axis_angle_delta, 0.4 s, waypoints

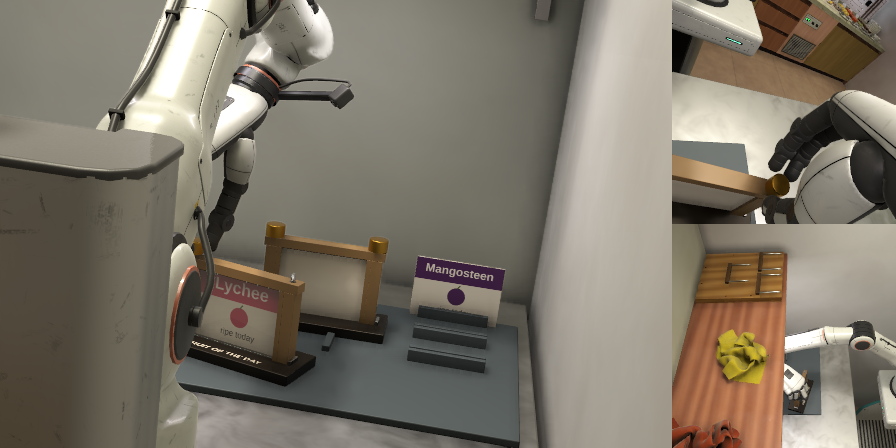R 604 70 150, -3 6 -100, -81 58 6, 27, tips 21 42 176, 34 91 177, 9 91 177, -14 58 88, -31 56 80. Base. Camera -702 -247 563, 96 11 -27, 14 -98 12

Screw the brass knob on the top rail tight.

position: 0.0 0.0 0.1; rotation: -0.10 0.02 0.99 7.5; gripper: 2.7; thumb: 0.0 0.0 0.0; index: 0.0 0.0 0.0; middle: 0.0 -0.1 0.0; ring: 0.0 0.0 0.5; little: 0.1 0.0 0.4
base: 0.0 0.0 0.0
